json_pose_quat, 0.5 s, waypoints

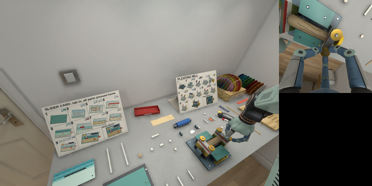R 328 -321 126, 1 -1 -100, 26 -97 1, 21, tips 0 -19 145, 16 9 145, -17 9 145. Base. Camera 62 201 668, 79 -8 -60, -10 -100 0
{"arm": {"position": [0.328, -0.321, 0.126], "rotation": [0.003, 0.992, 0.129, 0.003], "gripper": 0.021, "thumb": [0.000, -0.019, 0.145], "index": [0.016, 0.009, 0.145], "middle": [-0.017, 0.009, 0.145]}, "base": [0.000, 0.000, 0.000]}

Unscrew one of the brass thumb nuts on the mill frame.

{"arm": {"position": [0.327, -0.321, 0.126], "rotation": [0.006, 0.780, 0.626, 0.002], "gripper": 0.006, "thumb": [0.000, -0.006, 0.139], "index": [0.002, 0.001, 0.138], "middle": [0.000, 0.001, 0.136]}}
